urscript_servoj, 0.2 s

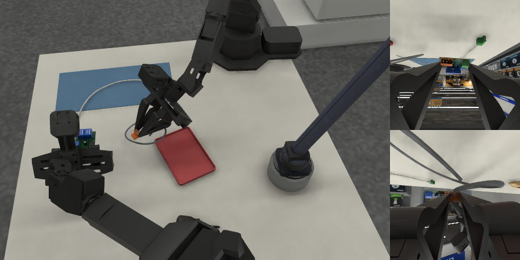R joints 66 11 118 -87 29 108, 345 -66 105, 71 41 -57, -51 86 -1, 14. L joints 41 41 71 57 40 -82, 473 -30 83, 9 -79 -60, 100 9 4, 42. Camera 251 448 735, -4 -63 -78, -100 5 1
servoj([1.1558, 0.1940, 2.0614, -1.5228, 0.5018, 1.8917]) # right
rq_move(201) # right
servoj([0.7100, 0.7106, 1.2371, 1.0003, 0.6969, -1.4284]) # left
rq_move(93) # left

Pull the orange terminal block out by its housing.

servoj([1.1821, 0.1458, 2.1098, -1.5117, 0.4378, 1.8371]) # right
rq_move(239) # right
servoj([0.7028, 0.7755, 1.2259, 1.0519, 0.7601, -1.5354]) # left
rq_move(132) # left
